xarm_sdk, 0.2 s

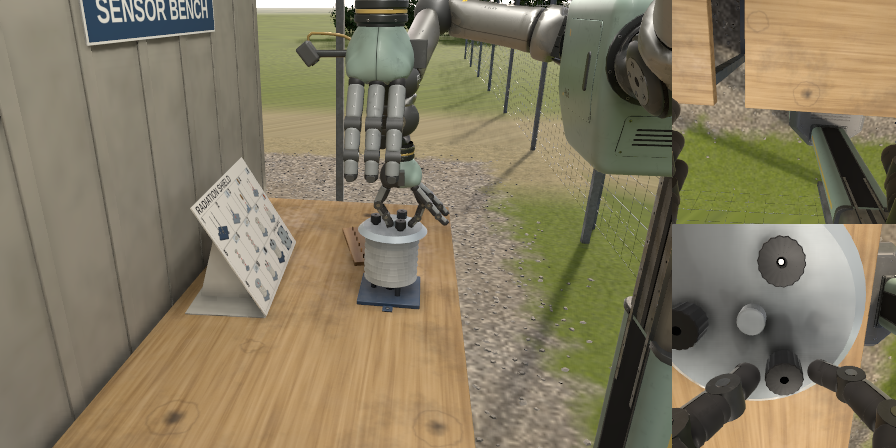R 431 -149 208, -4 0 -100, -100 -6 4, 31, tips 0 -25 145, 23 103 129, 0 23 146, -23 97 134. L 448 353 496, 0 0 -100, 0 -100 0, 126, tips 0 76 145, 23 -74 147, 0 -74 147, -23 -74 147. Base. Camera 396 996 660, 15 -91 -38, -99 -16 0
right.set_servo_cartesian([431.5, -148.8, 207.9, 177.7, 0.4, -86.4])
right.set_gripper_position(209)
right.move_thumb(0.0, -25.2, 145.2)
right.move_index(23.0, 102.8, 128.8)
right.move_middle(0.0, 23.5, 146.4)
right.move_ring(-23.0, 97.4, 133.7)
left.set_servo_cartesian([448.3, 353.2, 495.6, 179.7, 0.1, -0.1])
left.set_gripper_position(850)
left.move_thumb(0.0, 75.7, 144.9)
left.move_index(23.0, -74.0, 146.6)
left.move_middle(0.0, -74.0, 146.6)
left.move_ring(-23.0, -74.0, 146.6)
base.move(0.0, 0.0, 0.0)

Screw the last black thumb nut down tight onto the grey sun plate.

right.set_servo_cartesian([431.8, -147.9, 207.5, 177.6, 0.4, -57.4])
right.set_gripper_position(210)
right.move_thumb(0.0, -24.6, 145.3)
right.move_index(23.0, 103.1, 128.8)
right.move_middle(0.0, 23.7, 146.1)
right.move_ring(-23.0, 101.5, 129.8)
left.set_servo_cartesian([448.2, 353.2, 495.7, 179.8, 0.1, -0.1])
base.move(-0.1, -0.1, 0.0)
